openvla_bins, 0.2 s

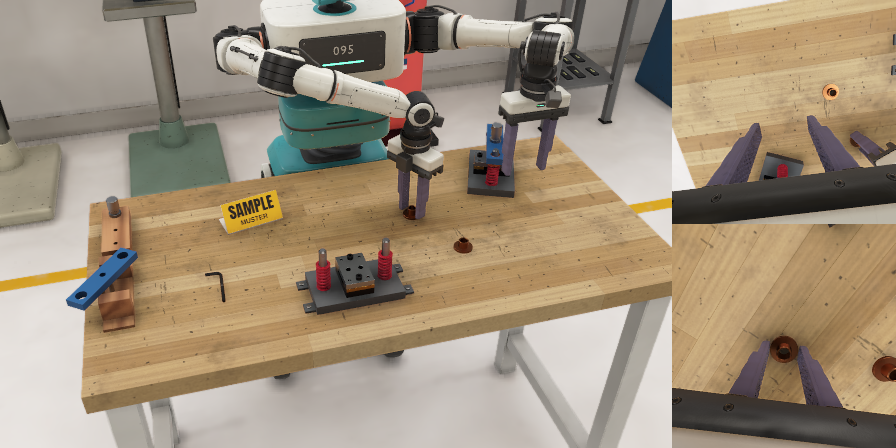R 178 -37 1653, 2 80 60, 67 43 -60, 42. L 395 -123 1483, 1 80 60, -97 16 -19, 68. Base. Camera 976, -1 -80 -59

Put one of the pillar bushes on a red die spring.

128 128 128 128 128 128 3 128 128 128 128 128 128 135 128 128 128
